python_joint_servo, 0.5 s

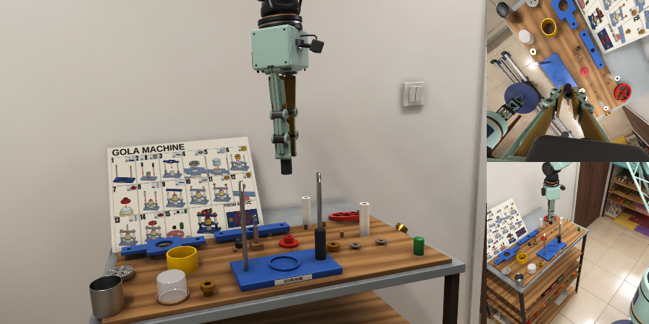R joints 10 35 96 -1 49 -47, 811 -138 1158, 1 -1 -100, 61 -79 1, 22. Torso joints 234. Base. Camera 144 268 1270, 90 -41 -18, -42 -90 -6
arm.servo_j([0.169, 0.604, 1.682, -0.018, 0.848, -0.813])
arm.gripper.move(0.022)
torso.move(0.234)
base.move(0.000, 0.000, 0.000)

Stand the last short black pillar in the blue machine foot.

arm.servo_j([0.035, 0.566, 1.688, 0.003, 0.888, -0.693])
arm.gripper.move(0.013)
